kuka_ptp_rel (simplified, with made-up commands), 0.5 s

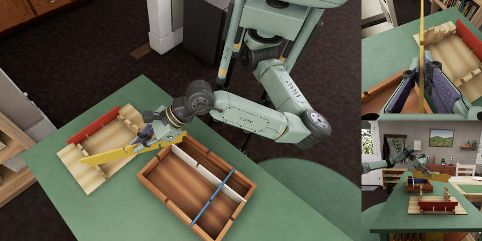R joints -43 90 67 114 100 67 -26, 766 -225 1022, 50 -55 -67, -73 -68 0, 5. Torso joints 619. Camera 986 11 1620, -50 -22 -84, -42 91 1

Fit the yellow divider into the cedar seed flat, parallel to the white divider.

PTP_REL {A1 -4.94, A2 -8.25, A3 -5.41, A4 -9.63, A5 -19.64, A6 5.94, A7 37.96}
GRIP(0.0)
SET_torso({t1 1.4})
